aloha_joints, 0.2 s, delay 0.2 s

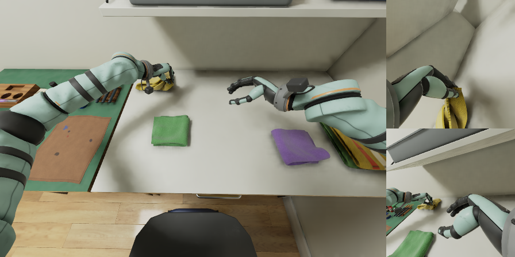R joints 48 73 -22 134 72 -53 113, 501 -114 962, 7 85 -53, 100 -8 0, 36, tips 13 15 104, 17 64 106, 3 64 105. L joints 78 53 -55 86 81 -40 14, 693 98 865, 32 -22 -92, -65 66 -38, 0, tips 12 -33 106, 19 -44 106, 7 -43 106. Torso joints 134. Base. Head 0 41. Camera 218 0 1225, 54 0 -84, 0 -100 0
[1.361, 0.929, -0.958, 1.501, 1.412, -0.694, 0.243, 0.00, 0.012, -0.033, 0.106, 0.019, -0.044, 0.106, 0.007, -0.043, 0.106, 0.837, 1.274, -0.385, 2.346, 1.261, -0.917, 1.978, 0.45, 0.013, 0.015, 0.104, 0.017, 0.064, 0.106, 0.003, 0.064, 0.105, 0.134, 0.000, 0.000, 0.000, 0.001, 0.722]

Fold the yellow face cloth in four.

[1.370, 0.828, -0.935, 1.473, 1.228, -0.747, 0.613, 0.00, 0.016, -0.066, 0.090, 0.016, -0.023, 0.096, 0.005, -0.033, 0.100, 0.837, 1.274, -0.385, 2.345, 1.261, -0.916, 1.977, 0.45, 0.013, 0.014, 0.105, 0.017, 0.064, 0.106, 0.003, 0.064, 0.105, 0.134, 0.000, 0.000, 0.000, 0.000, 0.722]
